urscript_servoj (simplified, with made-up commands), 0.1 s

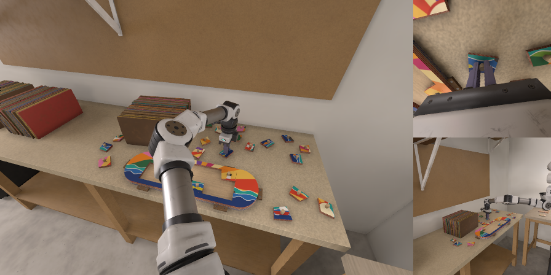R joints -33 100 113 64 70 74 -102, 887 38 25, 0 0 -100, 97 -24 0, 10. Torso joints 684. Base. Head 11 39. Camera 254 16 607, 77 15 -63, 19 -98 0
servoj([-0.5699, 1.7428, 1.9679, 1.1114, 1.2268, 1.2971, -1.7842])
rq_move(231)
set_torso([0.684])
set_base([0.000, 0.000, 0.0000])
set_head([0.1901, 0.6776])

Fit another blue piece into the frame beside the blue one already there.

servoj([-0.5690, 1.7457, 1.9663, 1.1123, 1.2255, 1.2993, -1.7857])
rq_move(254)
